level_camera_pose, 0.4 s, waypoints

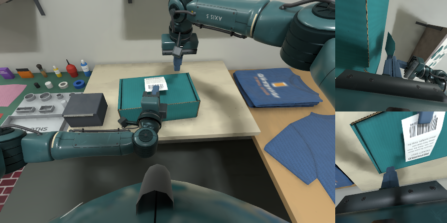R 34 336 525, -3 98 19, -100 -1 -9, 0. L -39 362 425, 8 1 100, -1 -100 1, 0. Base. Head -3 48. Camera 498, 0 74 67, 100 0 0
R509584381497598519400499491000 L490590356508501600499400501000 B500500500 E500500

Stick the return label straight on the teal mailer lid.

R507584382496598520401499485004 L494591358508501600499400501000
